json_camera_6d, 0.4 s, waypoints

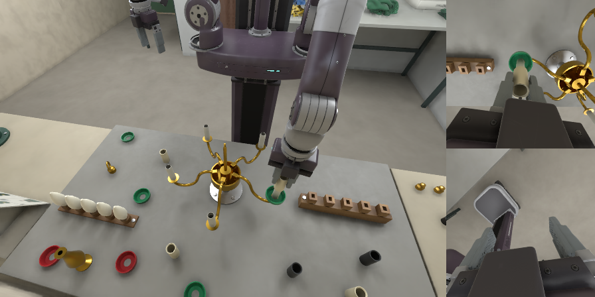R -278 -406 809, 4 65 76, -77 -46 43, 94. L 154 81 532, -1 63 77, -94 -28 22, 26. Base. Camera 670, -3 -65 -76
{"right": {"position": [-0.278, -0.406, 0.809], "rotation": [-0.633, 0.605, -0.483, -0.774, -0.464, 0.431], "gripper": 0.094}, "left": {"position": [0.154, 0.081, 0.532], "rotation": [-0.352, 0.721, -0.597, -0.936, -0.278, 0.216], "gripper": 0.026}, "base": [0.000, 0.000, 0.000]}

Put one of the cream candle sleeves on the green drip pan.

{"right": {"position": [-0.278, -0.406, 0.809], "rotation": [-0.633, 0.605, -0.484, -0.774, -0.464, 0.431], "gripper": 0.094}, "left": {"position": [0.154, 0.087, 0.541], "rotation": [-0.352, 0.721, -0.597, -0.936, -0.278, 0.216], "gripper": 0.000}, "base": [0.000, 0.000, 0.000]}
